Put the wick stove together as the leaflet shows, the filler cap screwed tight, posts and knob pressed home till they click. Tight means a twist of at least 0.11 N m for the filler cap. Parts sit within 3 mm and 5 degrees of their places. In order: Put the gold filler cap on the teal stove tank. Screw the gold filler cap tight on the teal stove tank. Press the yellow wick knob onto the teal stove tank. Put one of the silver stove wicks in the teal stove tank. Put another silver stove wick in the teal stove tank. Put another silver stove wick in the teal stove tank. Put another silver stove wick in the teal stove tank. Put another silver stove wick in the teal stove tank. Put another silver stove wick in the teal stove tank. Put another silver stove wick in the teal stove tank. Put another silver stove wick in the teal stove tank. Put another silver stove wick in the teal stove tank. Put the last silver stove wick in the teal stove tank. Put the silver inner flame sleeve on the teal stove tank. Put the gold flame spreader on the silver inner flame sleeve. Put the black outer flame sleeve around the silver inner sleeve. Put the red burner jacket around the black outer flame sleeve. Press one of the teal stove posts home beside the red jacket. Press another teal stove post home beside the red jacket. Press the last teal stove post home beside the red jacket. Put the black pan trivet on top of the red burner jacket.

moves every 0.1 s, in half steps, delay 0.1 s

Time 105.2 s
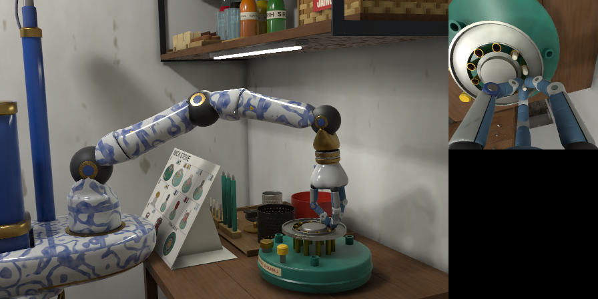C509 R565598557506600501591495459005t500491646i510506647m490506647e486528588

R500500500t500498499i501501499m498501499
Rt500497499i502501499m498501499
Rt500493500i505503500m495503500
R500496500
R500474500t500495501e500498502
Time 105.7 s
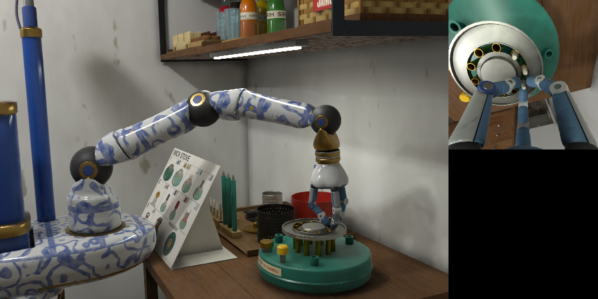C509 R565598557506600501591495459016t500484646i514509646m486508646e486528587

R496454506
R483460541
R470476576500498502500
R460494597500496502500
R458504601500494502500
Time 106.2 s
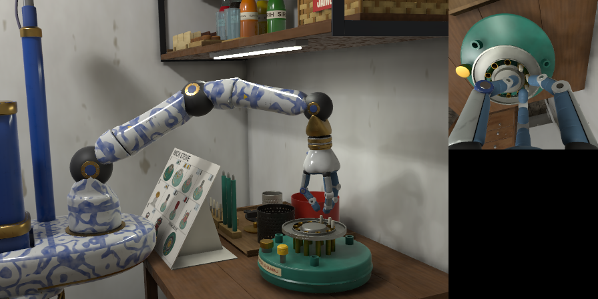C509 R559591570506600501592495460020t500482646i516509646m484509646e480519598

R457510603500494502500e458464575
R457512605500494502500
R457514605500492504500
R457512603500492504500
R455514603500492504500
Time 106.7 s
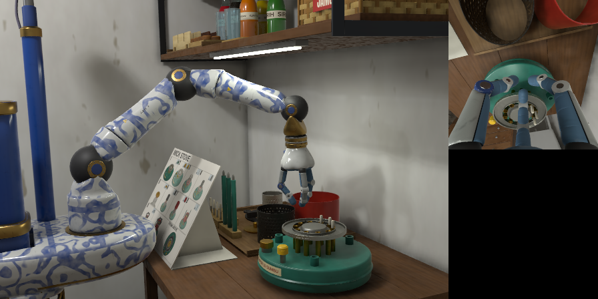C509 R548594597504600501594496466020t500482646i516509646m484509646e469510615

R453514603500492502500
R454512601500492502500e458490549
R454512601500490504500
R452512600500490504500
R448512598500492502500
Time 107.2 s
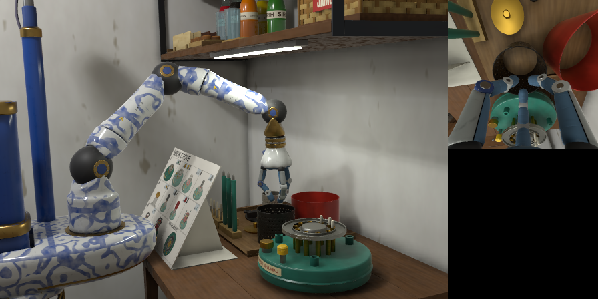C509 R535598624502600500597498474020t500482646i516509646m484509646e457507627

R444512596500492502500
R442512596500492502500
R440512595500494502500e457498537
R436510591500494502500e455500534
R433510587502494502500e454496528
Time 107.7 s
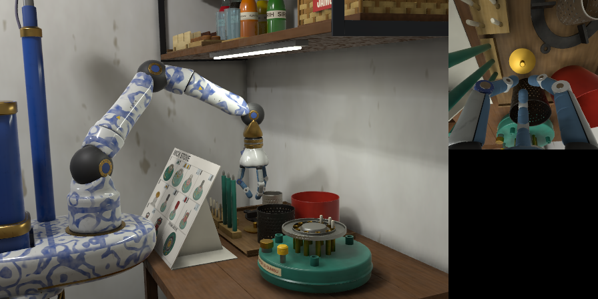C509 R519601649501600499598499480020t500482646i516509646m484509646e445505636

R429512580502494502500
R432514567
R442516547
R466510525
hold
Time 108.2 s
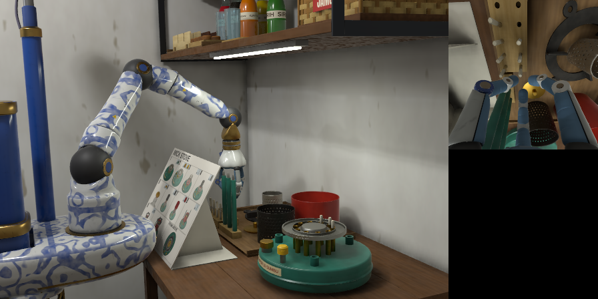C509 R503604664500600500599500483020t500482647i516509646m484509646e435504641

hold
hold
R500520498
R500538496i499499500m501500500
R502542496
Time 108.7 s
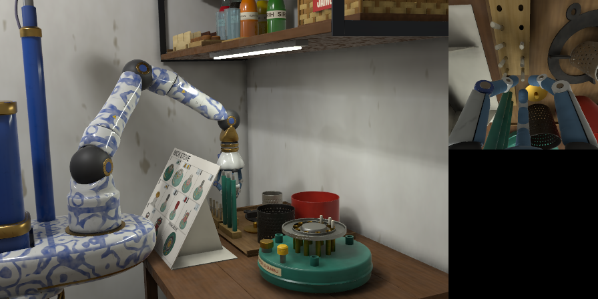C509 R503608664500600500598500483020t500482647i516509646m484509646e437505642

R500530498
R500516498
hold
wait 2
Rt500505500i496498500m504497500
hold
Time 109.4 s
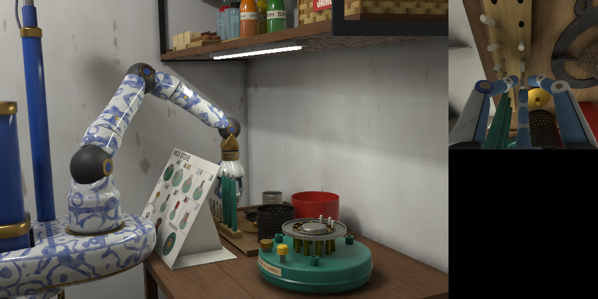C509 R504613663500600500598500483018t500482647i515509646m485509646e438507643

Rt500505500i496498500m504497500
Rt500505500i496497500m504497500
Rt500505500i496497500m504498500
Rt500505500i496497500m505498500
Rt500502498i497499498m503498498
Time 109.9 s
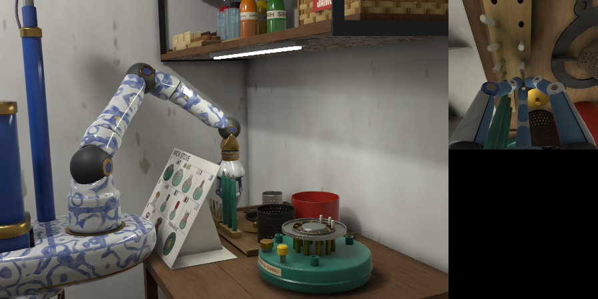C509 R504613663500600500598500483005t500490647i510505647m490505647e438507643

Rt500505497i492495495m508495495
Rt500509494i487493491m513492491
Rt500511494i486492491m513492491
R500486500i487493492m513493492
R500462500t500510495
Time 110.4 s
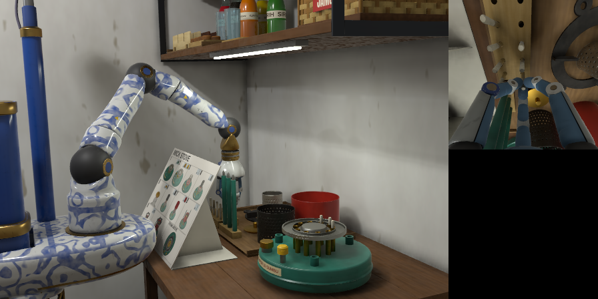C509 R504612663500600500598500483002t500491646i508504646m492504646e438506642

R508440499
R523428494
R547430484e515498489
R573440472
R588452459498502502500
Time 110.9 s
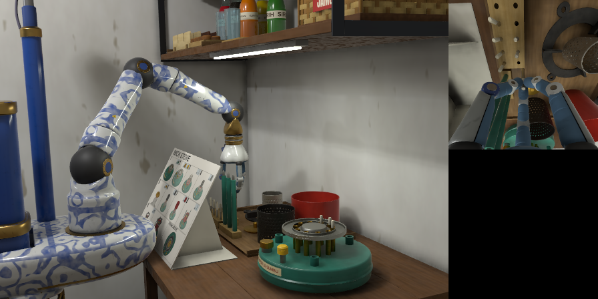C509 R511596661500600500599500483002t500491646i509504646m492505646e440504639

R593460445
R590468435
R584474427
R577476418
R569480411500502498500
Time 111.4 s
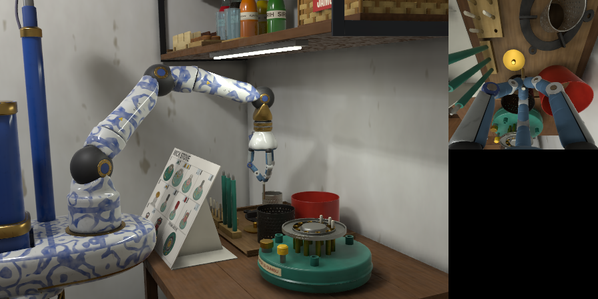C509 R534587646499600500598501482002t500491646i509504646m492505646e457510631

R560480407m512492492
R554482402
R547482397e542512457
R541484393e538512457
R533484392
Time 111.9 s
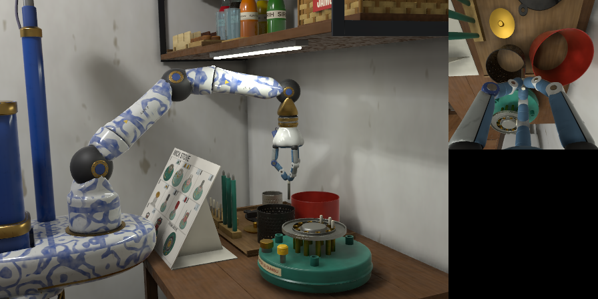C509 R549582620500600500598500481002t500491646i508504646m492505646e469513620

R525484390500502500500
R517484389
R513484387
R507484386
R499486386
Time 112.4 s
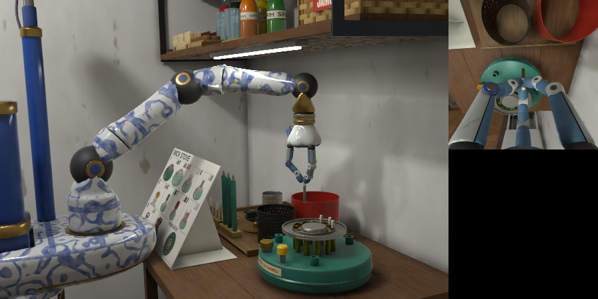C509 R555578591499600500598501480002t500491646i508504646m492505646e476514605

R494498403
R494516431
R495522461
R497514484
hold
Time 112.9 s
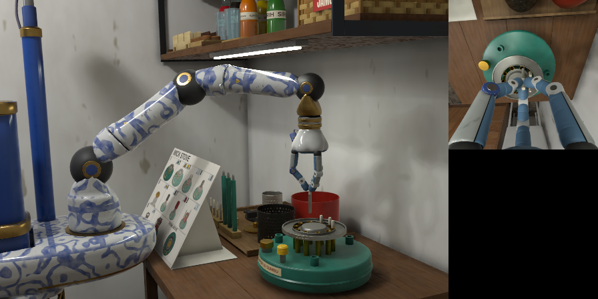C509 R554580572500600501598501480002t500491646i508504646m492505646e477514597

Ri487494492m511491492
hold
R500506500e501506508
R498518498
R498524500
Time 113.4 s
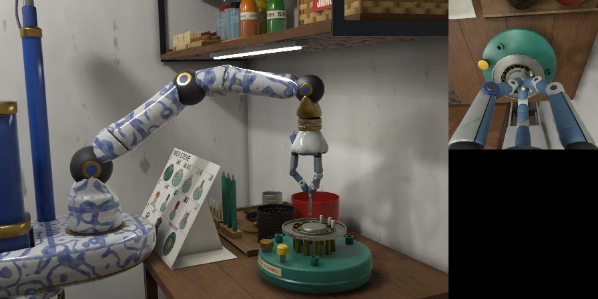C509 R554581572500600500598500480002t500491646i508505646m492504646e478515599

R500522498
R500522500
R500526500
R500534500
R498542500
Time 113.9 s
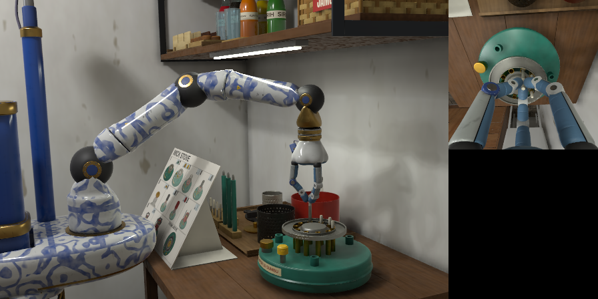C509 R554588571500600500598500480002t500491646i508505646m492504646e479516599

R498548502
R498550502
R500538502
R500518500
hold
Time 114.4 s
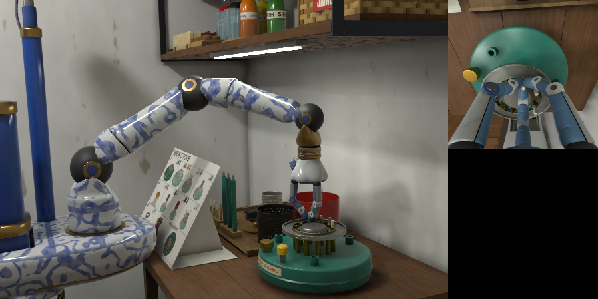C509 R553599571499600500598501480002t500491646i508505646m492504646e480518600

hold
Rt500507496i490495494m509494494
R500498500t500502499i497498498m503498498
Rt500499500i501500500m499500500
Rt500499500i501501500m499500500
Rt500498500i501501500m499501500
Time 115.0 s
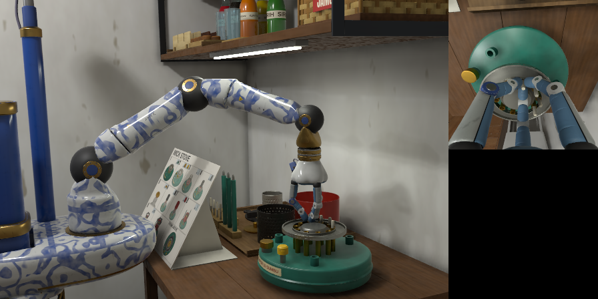C509 R553599571500600500598500480006t500489646i510505646m490505646e480518600

Rt500498500i502501500m498501500
Rt500494500i505503500m495503500
R500494500
R500474500t500496500
R497456508
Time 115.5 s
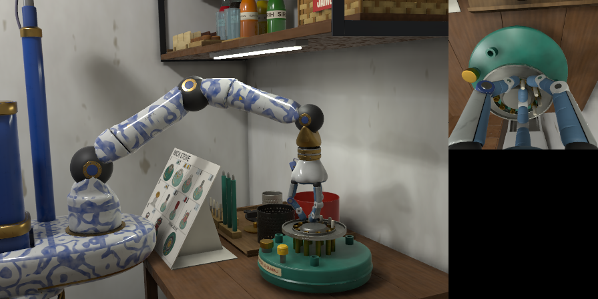C509 R553597572500600500598500480017t500483646i514508646m485508646e479518600

R485462541500496500500m499501500
R474480576500490500500e466470549
R466494598498482500500i501500500
R463504603498476502500
R463510603498472502500
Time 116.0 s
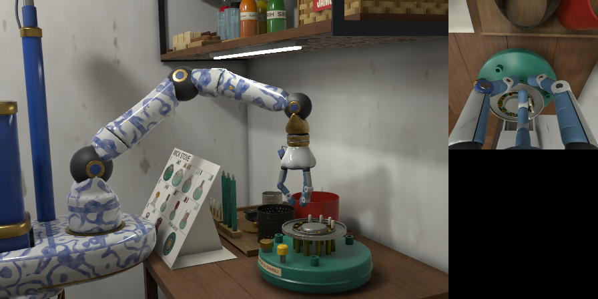C509 R547592590500600499600500492019t500483646i515509646m484509646e470510611

R463512603498470502500
R461512605500466502500
R460510601500464502500
R460512601498464502500e461490539
R460510599498464500500e463492539
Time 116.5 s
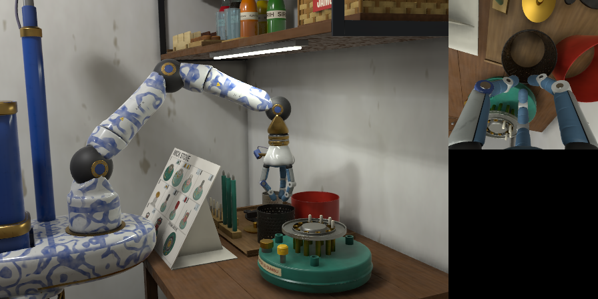C509 R536595617500600497597501523019t500483646i516509646m484509646e460505622

R460512599500462502500e467494535
R458510597500462502500
R456512597498462502500
R452510598498464502500
R450510598498464502500
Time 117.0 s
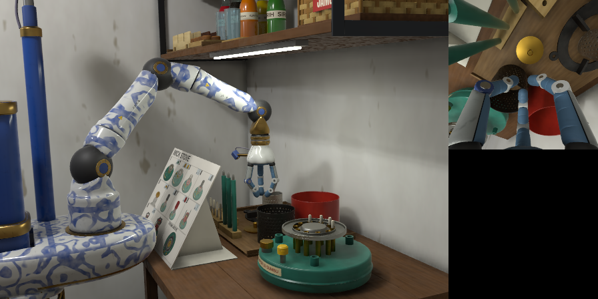C509 R524598643500600495584503554019t500483646i516509646m484509646e451504630

R448510596500466502500
R444510594500468502500
R442510594500472502500e469508532
R437512589500474502500e467510533
R433514583500478502500
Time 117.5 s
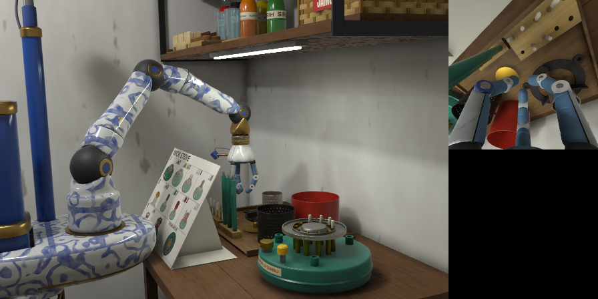C509 R509601668500600494565504576019t500483646i516509646m484509646e443505638

R436516567500486502500
R448516548
R468512527
hold
hold
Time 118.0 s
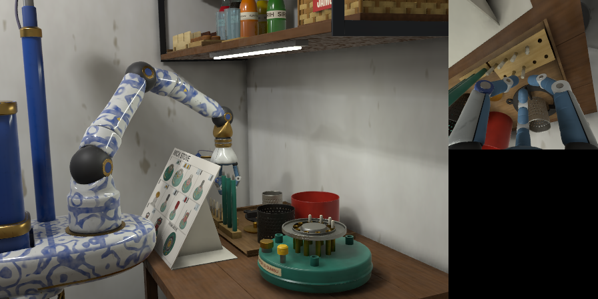C509 R498604679500600494560505579019t500483646i516509646m484509646e438506642

hold
R500518496m501500500
R500536494i499500500
R502540496
R500532498
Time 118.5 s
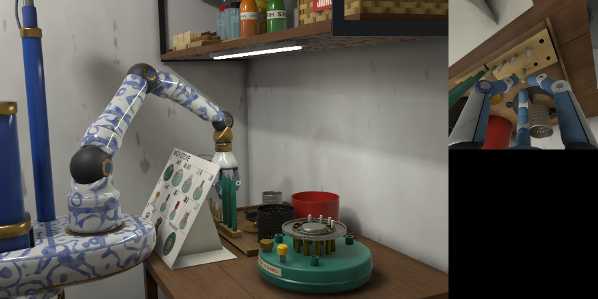C509 R498610678499600494561505579019t500483646i515509646m485509646e439508643

R498518500
hold
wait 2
Rt500504500i496498500m504498500
hold
Rt500504500i496498500m504498500
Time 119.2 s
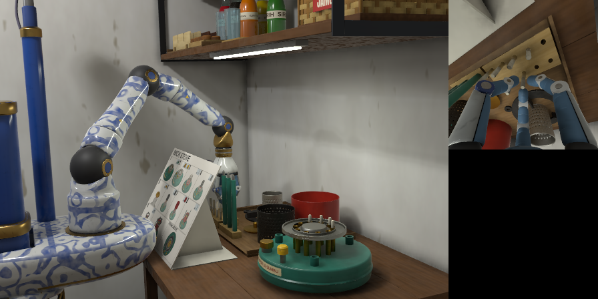C509 R498613678499600494561505579013t500485646i513507646m488507647e439509644

Rt500504500i496498500m504497500
Rt500504500i496498500m504497500
Rt500504500i496497500m504497500
Rt500501500i499499500m501499500
Rt500504497i494496496m506497496
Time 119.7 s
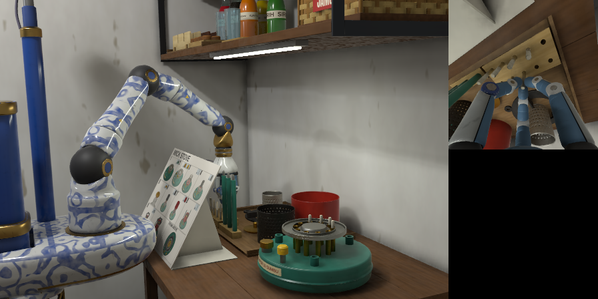C509 R498612678499600494561505579005t500489647i509505647m491505647e439509644

Rt500508495i489494493m511494493
Rt500511494i487492491m514492491
R500486498t500510495i488493492m513493492
R500462498
R512444497
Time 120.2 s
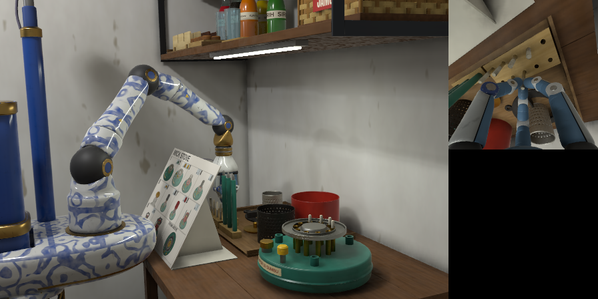C509 R498609678499600494561505579002t500490646i508505646m492504646e439507642

R531440492
R556444478
R576452460
R585458445
R586466435e544510481
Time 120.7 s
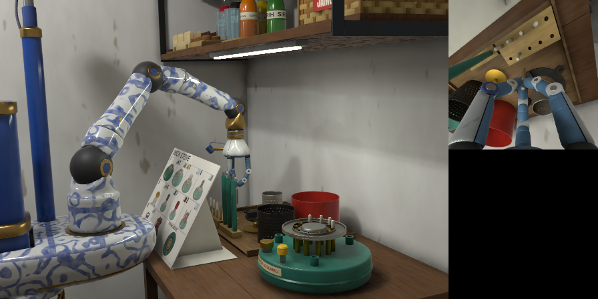C509 R513595671499600494561505579002t500490646i508505646m492504646e446507637

R580470426
R575472420
R569474413
R563476411
R560478407
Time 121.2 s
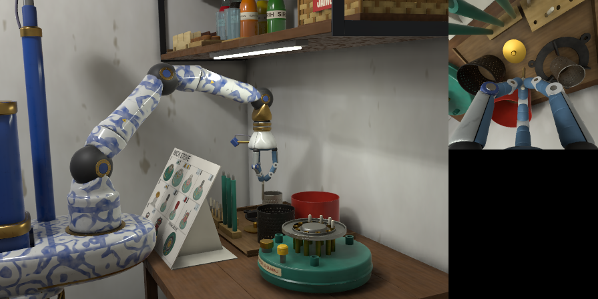C509 R533588650499600495561505579002t500490646i508505646m492504646e458508629

R556478404
R552480402
R548482400498498498500
R545482397e531510464
R541482397
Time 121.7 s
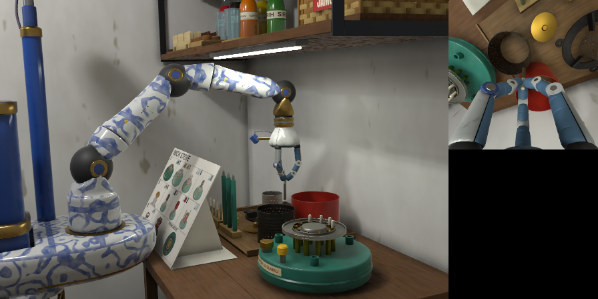C509 R547583624500600494560505580002t500490646i508505646m492504646e467510618

R537484397
R535484394i489492493
R533484392
R529484390
R525486390
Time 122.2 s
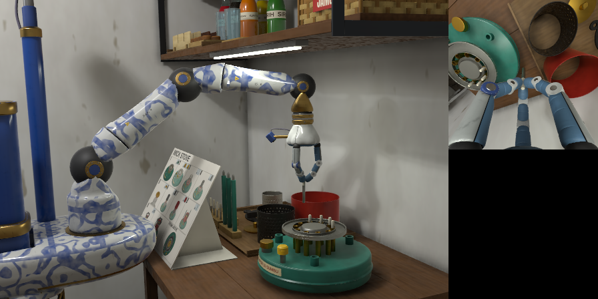C509 R556579596500600494560505580002t500490646i508505646m492504646e475513605

R521486391
R519488391
R515488389
R511492387
R507496386
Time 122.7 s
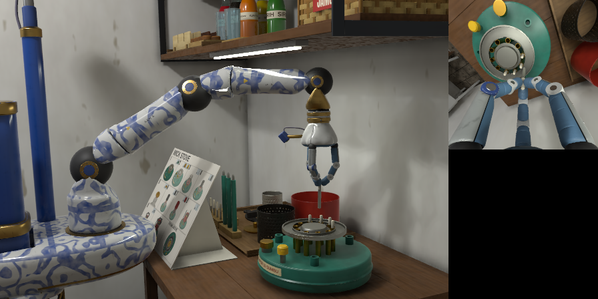C509 R561575566500600495560504580002t500490646i508505646m492504646e482520588

R504508406
R501528436
R499532466
R499518488498500500500
hold
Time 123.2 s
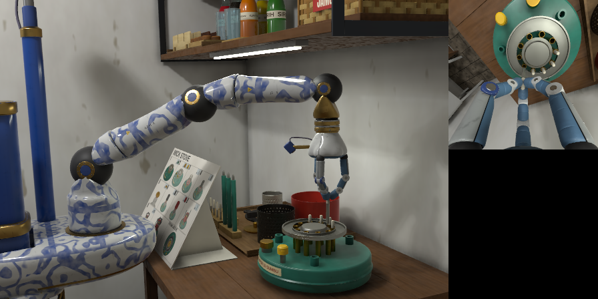C509 R561580551500600494560505580002t500490646i508505646m492504646e484524579

hold
hold
R502510502
R504520502
R504524502
